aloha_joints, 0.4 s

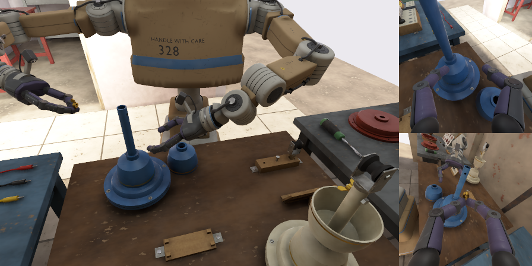R joints 66 82 -61 106 -32 43 137, 419 -277 983, 30 89 -33, 93 -20 31, 0, tips 0 -6 146, 0 7 146. L joints 81 14 -82 74 -45 28 144, 415 -84 885, -18 -85 -50, -98 22 -1, 64, tips 0 41 146, 0 -40 146. Torso joints 393. Base. Camera 889 9 1263, -79 3 -61, 4 100 1
[1.416, 0.243, -1.439, 1.300, -0.782, 0.482, 2.509, 0.51, 0.000, 0.041, 0.146, 0.000, -0.040, 0.146, 1.146, 1.426, -1.070, 1.851, -0.566, 0.746, 2.388, 0.00, 0.000, -0.006, 0.146, 0.000, 0.007, 0.146, 0.393, 0.000, 0.000, 0.000]

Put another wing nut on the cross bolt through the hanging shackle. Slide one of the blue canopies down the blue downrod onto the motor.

[0.972, 0.667, -1.322, 1.969, -0.432, 0.115, 2.506, 0.53, 0.000, 0.042, 0.146, 0.000, -0.042, 0.146, 1.143, 1.425, -1.072, 1.851, -0.565, 0.744, 2.386, 0.00, 0.000, 0.004, 0.141, 0.000, -0.009, 0.138, 0.395, 0.000, 0.000, 0.000]
